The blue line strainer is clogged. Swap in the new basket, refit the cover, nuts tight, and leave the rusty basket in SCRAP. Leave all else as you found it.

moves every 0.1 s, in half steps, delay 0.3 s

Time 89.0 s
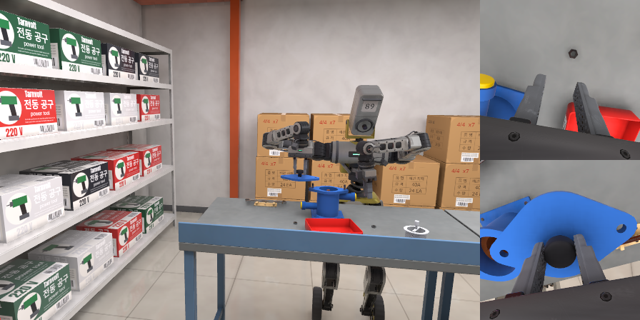C510 R568584645501600500404501527033e540552708 L641602614514599498490500401034e703543636

R473498500500504500500 L472480525493558488500
R489498501 L472480525491558489500
R498494499 L472482525490556491500
L469484526490556493500
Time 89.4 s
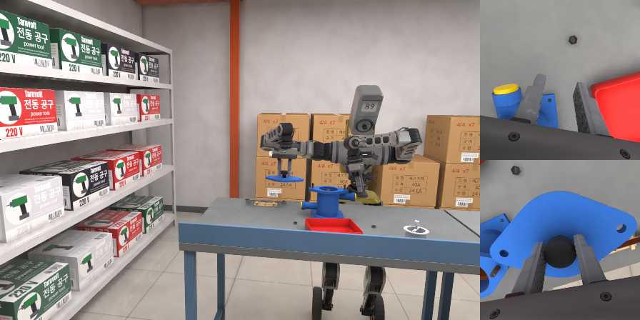C510 R553586646501600500405501532033e538554713 L636597620521597489453500412034e694539640

L467486526489556495500e487480517
L467488526489556495500
L467492526487556496500
L465494525486556498500
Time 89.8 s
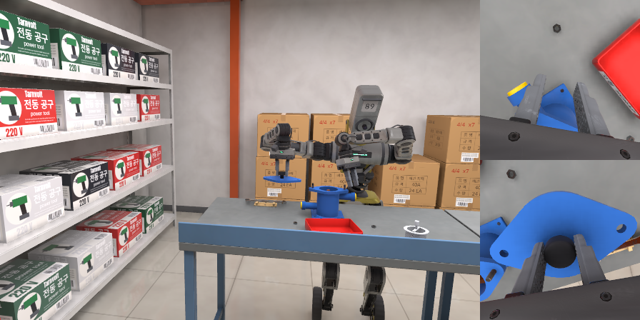C510 R550586645501600500405501533033e538555713 L628593626520594471417500445034e689537644

L465496527487556500500
L464498529487556500500e505488504
L465498527487556502500
L464500529487556502500
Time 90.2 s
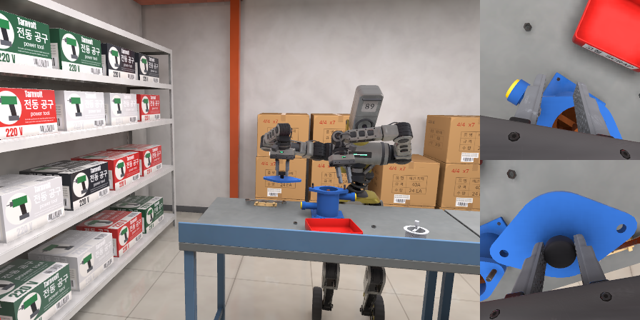C510 R550586645501600500405501533033e538555713 L620591631507589456401500485034e688533646

L464504529488556505500
L467506528488558507500
L472508525489556507500
L480510519492544506500e521508487
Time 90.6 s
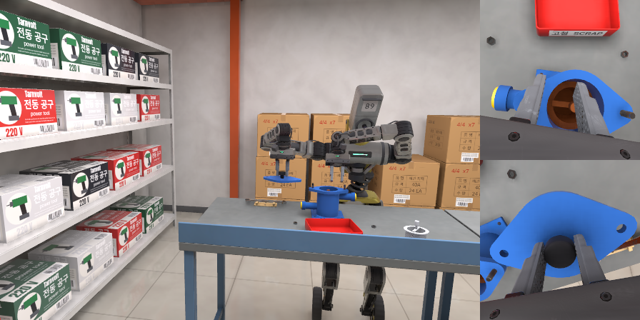C510 R550586645501600500405501533033e538554713 L612590637485584449404500529034e689532646

L488510511494530507500e517504491
L494504507497516503500
hold
hold
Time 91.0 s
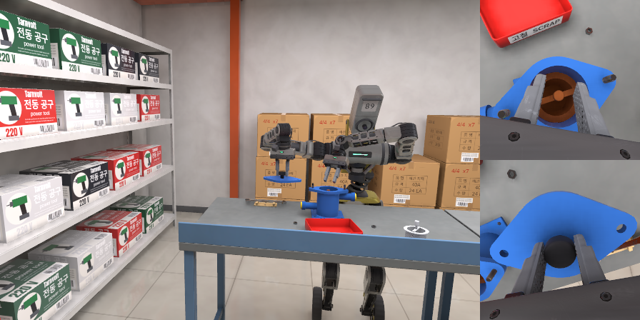C510 R550586645501600500405501533033e538555713 L605592643461579453423500564034e693534644

hold
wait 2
R504492501 L502500501
hold
hold
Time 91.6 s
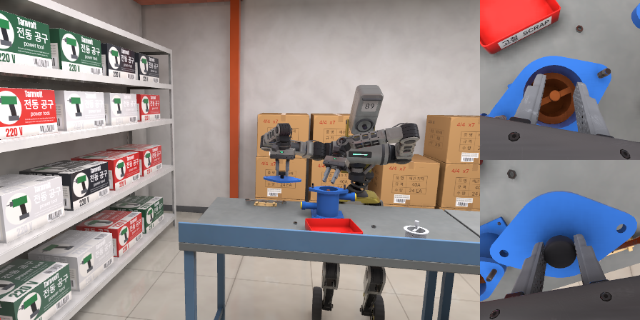C510 R550586645501600500405501533033e538555713 L604593643457578455428500570034e694534643

hold
L502518499
L504538499
L502550501
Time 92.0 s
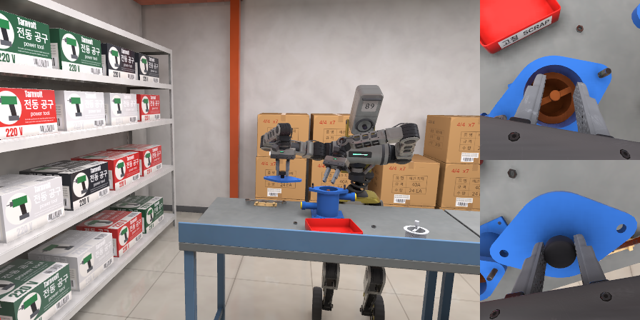C510 R551586645501600500405501533033e538554713 L605593643457578455428500570034e694534643

L499550502
L501544502
L502532501
L502516501
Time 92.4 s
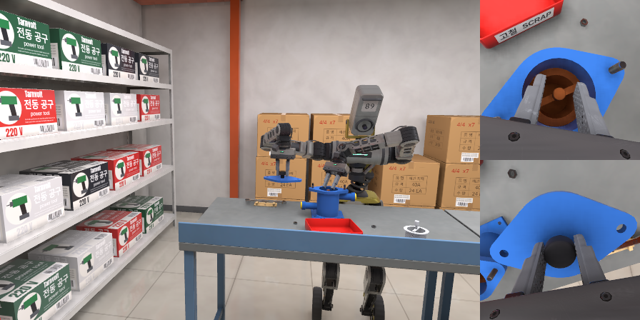C510 R551586645501600500405501533033e538554713 L605602643457578455428500569034e693537642

hold
hold
L500500500500500500466
hold
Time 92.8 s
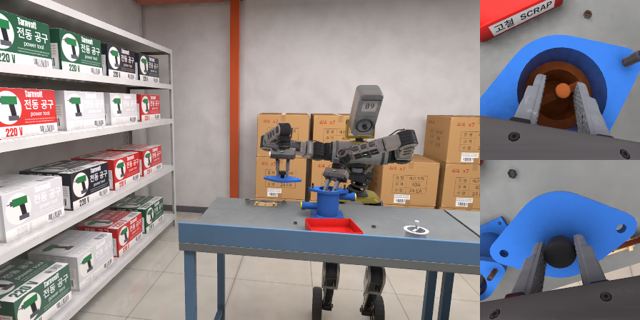C510 R551586645501600500405501533033e538554713 L605608643457578455428500570034e691541641

hold
L502498501
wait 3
L502482501
L502462501
L502438501
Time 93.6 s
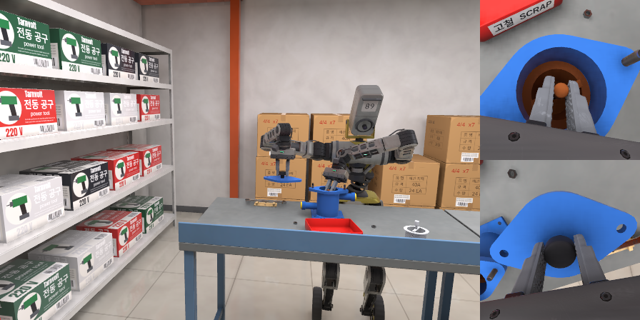C510 R551586645501600500405501533033e538554713 L605608643457578455428500570015e691541641

L500418500
L500404500
R501492502 L500388500e519452520
L503396505e516454522
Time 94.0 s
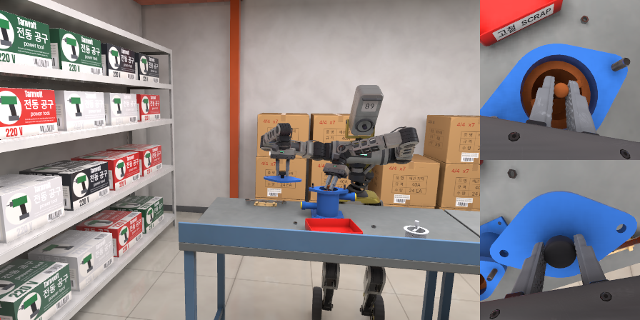C510 R551586645501600500405501533033e538554713 L605600643457578455428500569016e693538641

L501432502500500500500
L501470498
hold
hold
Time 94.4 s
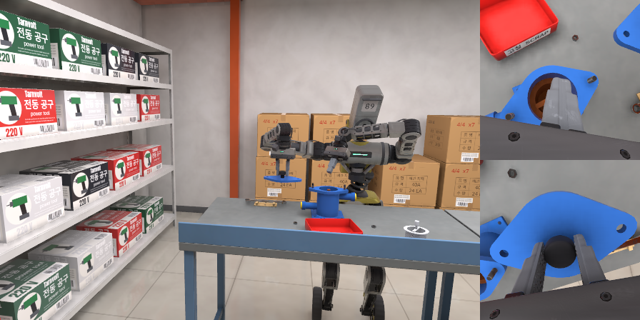C510 R551586646501600500405501533033e538555713 L605579644456578455428500570000e697529645

L502520501500500500534
L501542502
L499556502
L499558502
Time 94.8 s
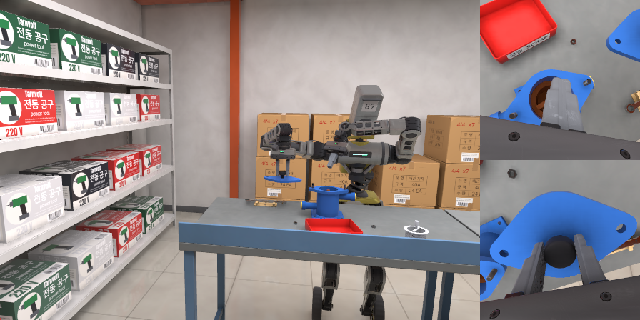C510 R551586646501600500405501533033e538555713 L605575643456578455428500570000e698528646

L501556502
L501546502
L501526502
L502508501
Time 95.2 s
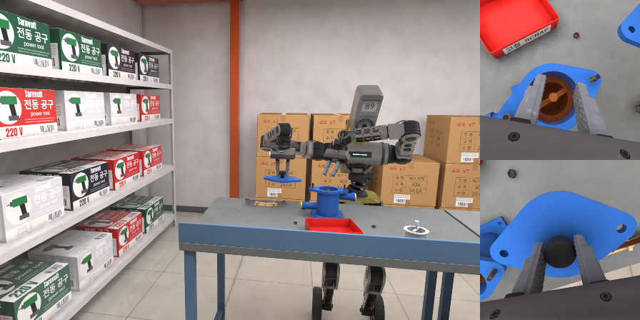C510 R550586646501600500405501533033e538555713 L605586643456578455428500570034e696532644

hold
hold
L500520500
L500540500
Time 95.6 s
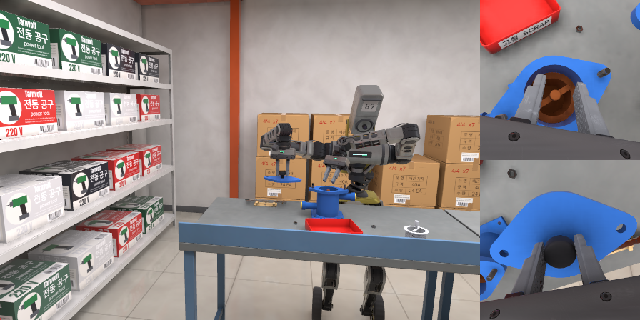C510 R551586646501600500405501533033e538555713 L605593644456578455428500570034e695535642

L500552500e489516497
L502552501
L501544502
L501532502
